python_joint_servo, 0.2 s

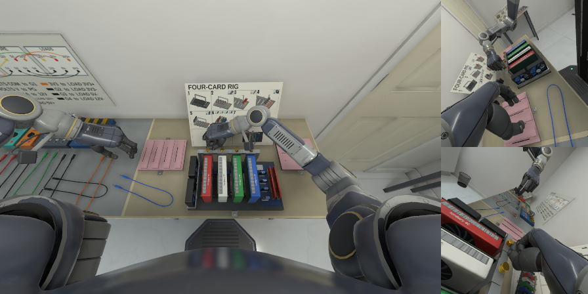R joints 33 49 -73 90 84 -65 -47, 440 38 121, 0 25 -97, 2 97 25, 0, tips 31 66 102, 20 42 63, 5 40 64, -10 37 59, -22 37 55. L joints 92 93 -93 101 128 -76 -77, 352 334 208, 0 0 -100, -18 98 0, 39, tips 15 -20 124, 23 -73 125, 7 -74 125, -10 -40 66, -21 -39 59. Torso joints 618. Base. Head 0 57. Camera 106 3 645, 54 0 -84, 0 -100 0
right.servo_j([0.568, 0.853, -1.278, 1.568, 1.463, -1.126, -0.828])
right.gripper.move(0.000)
right.move_thumb(0.031, 0.066, 0.102)
right.move_index(0.020, 0.042, 0.063)
right.move_middle(0.005, 0.040, 0.064)
right.move_ring(-0.010, 0.037, 0.059)
right.move_little(-0.022, 0.037, 0.055)
left.servo_j([1.613, 1.619, -1.615, 1.758, 2.236, -1.333, -1.347])
left.gripper.move(0.039)
left.move_thumb(0.015, -0.020, 0.124)
left.move_index(0.023, -0.073, 0.125)
left.move_middle(0.007, -0.074, 0.125)
left.move_ring(-0.010, -0.040, 0.066)
left.move_little(-0.021, -0.039, 0.059)
torso.move(0.618)
base.move(0.000, 0.000, 0.000)
head.move(-0.001, 0.999)

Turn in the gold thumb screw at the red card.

right.servo_j([0.554, 0.862, -1.259, 1.532, 1.488, -1.143, -0.867])
right.move_thumb(0.036, 0.065, 0.102)
left.servo_j([1.613, 1.618, -1.616, 1.757, 2.236, -1.334, -1.349])
left.move_middle(0.007, -0.073, 0.125)
left.move_little(-0.021, -0.039, 0.060)
head.move(-0.003, 0.998)
